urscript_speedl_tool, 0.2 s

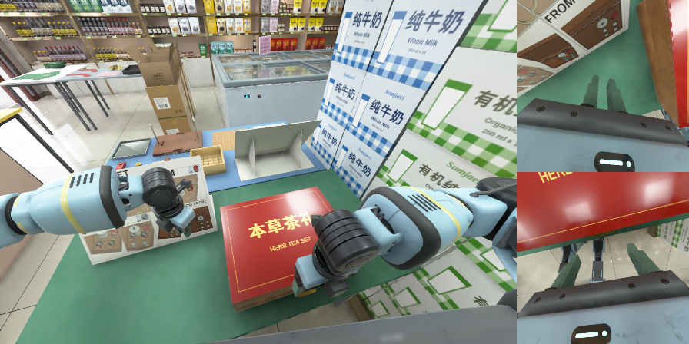R 134 467 122, 0 100 -3, 96 1 26, 85. L -234 506 276, -1 100 1, 91 1 -42, 16. Base. Head -6 42. Camera 631, 0 67 74, 100 0 0

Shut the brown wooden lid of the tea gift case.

speedl(in_tool([0.000, 0.001, -0.013, -0.01, 0.02, 0.00]), a=5) # right
rq_move(58) # right
speedl(in_tool([0.000, 0.000, 0.000, 0.00, 0.00, 0.00]), a=5) # left
rq_move(217) # left
set_base([0.000, 0.000, 0.00])
set_head([0.00, 0.00])
